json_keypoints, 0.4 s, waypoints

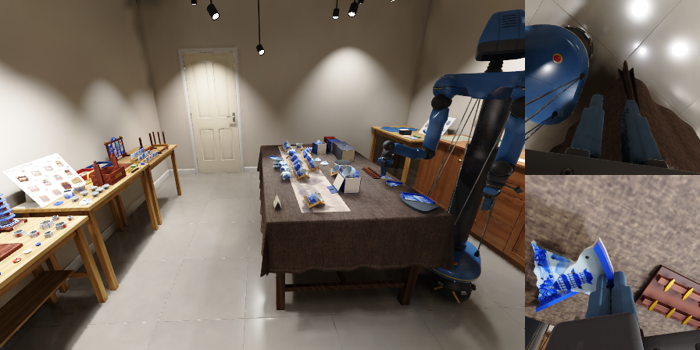R 390 -307 847, 0 -1 -100, 34 -94 1, 6. L 305 300 857, 0 0 -100, 98 21 0, 22. Base. Camera 1797 914 1504, -31 -88 -37, -94 34 -3
{"right": {"points": [389.3, -306.0, 967.1, 385.2, -294.9, 847.0, 393.9, -318.9, 847.2]}, "left": {"points": [304.6, 300.2, 977.2, 325.4, 304.6, 857.3, 284.2, 295.6, 857.2]}, "base": [0.0, 0.0, 0.000]}

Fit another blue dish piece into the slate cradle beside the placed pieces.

{"right": {"points": [451.5, -156.7, 966.8, 444.3, -149.7, 846.8, 457.9, -164.5, 846.8]}, "left": {"points": [304.6, 300.3, 977.2, 325.4, 304.7, 857.2, 284.2, 295.7, 857.2]}}
